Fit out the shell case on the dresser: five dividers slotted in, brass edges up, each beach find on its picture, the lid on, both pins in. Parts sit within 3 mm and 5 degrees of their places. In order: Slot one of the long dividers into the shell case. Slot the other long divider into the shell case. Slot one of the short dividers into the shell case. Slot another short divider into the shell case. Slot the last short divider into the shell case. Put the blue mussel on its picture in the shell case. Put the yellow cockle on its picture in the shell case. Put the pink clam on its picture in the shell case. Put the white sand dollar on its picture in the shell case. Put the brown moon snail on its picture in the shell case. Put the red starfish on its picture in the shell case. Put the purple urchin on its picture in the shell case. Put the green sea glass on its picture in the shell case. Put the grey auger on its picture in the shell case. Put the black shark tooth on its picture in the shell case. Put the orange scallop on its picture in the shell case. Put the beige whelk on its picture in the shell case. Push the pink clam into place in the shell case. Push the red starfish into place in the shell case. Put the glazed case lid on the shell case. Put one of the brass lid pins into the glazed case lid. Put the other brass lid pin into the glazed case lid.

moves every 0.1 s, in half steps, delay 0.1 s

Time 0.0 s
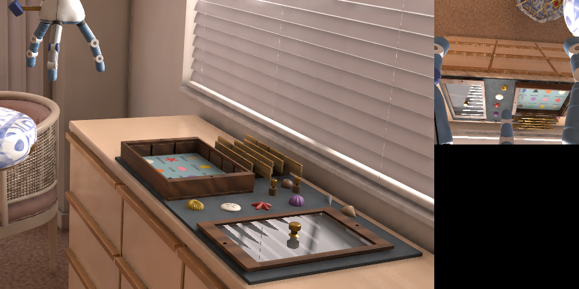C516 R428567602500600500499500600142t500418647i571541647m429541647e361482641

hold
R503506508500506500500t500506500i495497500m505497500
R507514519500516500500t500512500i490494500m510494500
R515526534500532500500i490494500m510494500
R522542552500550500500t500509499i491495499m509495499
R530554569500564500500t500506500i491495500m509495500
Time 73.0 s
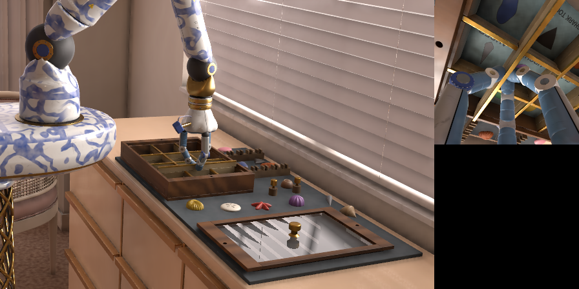C516 R498639681502600501455500589000t500490646i505505646m495505646e467504657

R496504498498500504500
R500506500497500507500
R504506502
R506504501
R504504500502500496500
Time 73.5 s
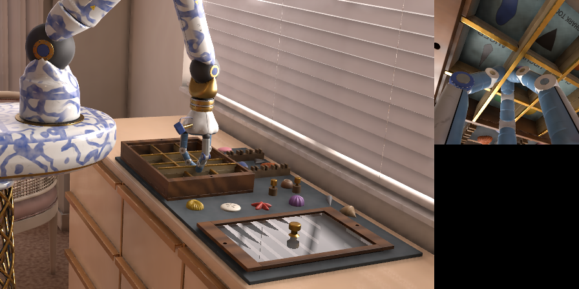C516 R498640681498600500455500589000t500490646i505505646m495505646e468506657

R502506501503500493500
R498504499
R496500498
R496502498499500502500
R498504499498500504500
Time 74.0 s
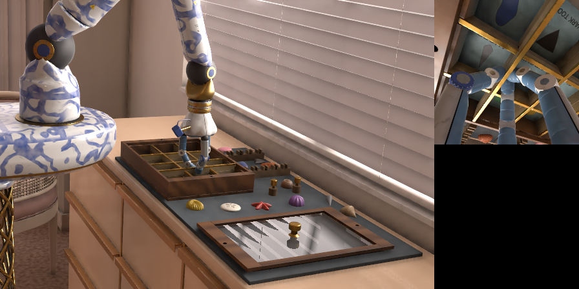C516 R498641681501600501455500589000t500490646i505505646m495505646e468506657

hold
Rt500522487i476484479m525484479
Rt500508496i491494494m509494494
Rt500499500i501500500m499500500
Rt500499500i501501500m499501500
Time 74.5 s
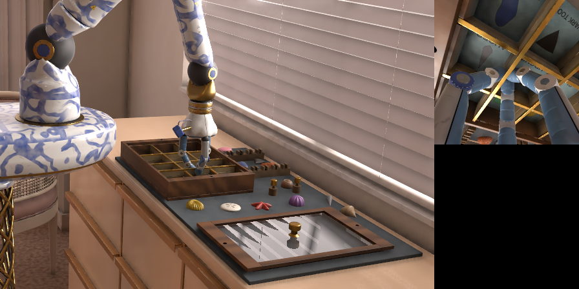C516 R498641681500600500455500589001t500489646i505505646m494505646e469506657

Rt500499500i501500500m499500500
Rt500499499i501500499m499500499
Rt500495499i506502499m495502499
Rt500491500i510504500m491504500
Rt500493500i511504500m490504500
Rt500498500i506502501m494502501
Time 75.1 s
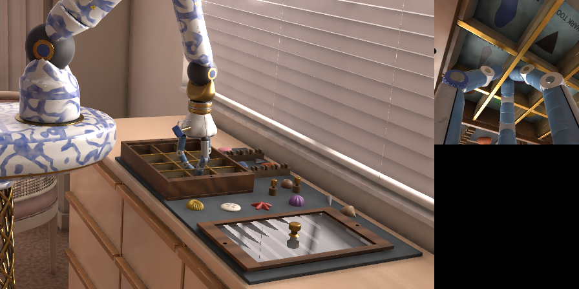C516 R498641680500600500455500589013t500483646i511508645m489508646e469506657

R500500500t500501500
hold
hold
hold
R500484500
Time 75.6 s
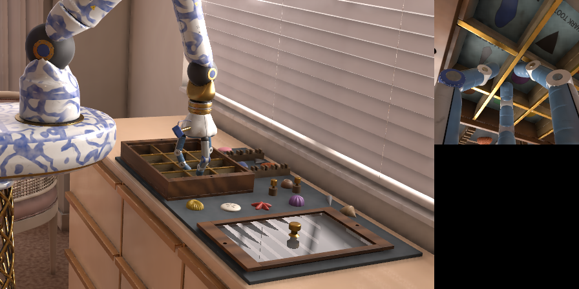C516 R498641680500600500455500589023t500481646i517510646m483510647e469506657

R500468500
R500462500
R500466500
R500480500
R500494500
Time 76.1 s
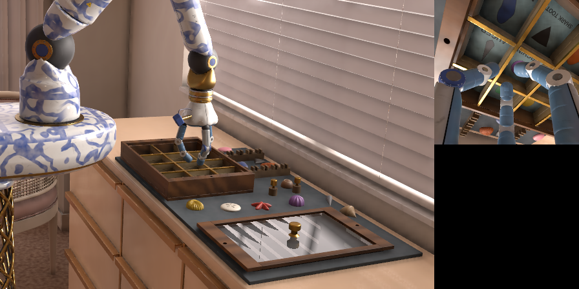C516 R498634680500600500455500589023t500481646i517510646m483510647e464502655

hold
hold
Rt500497500i502501500m498501500
Rt500492500i507504500m493504500
Rt500486500i512507500m489507500
Rt500483500i515509500m485509500
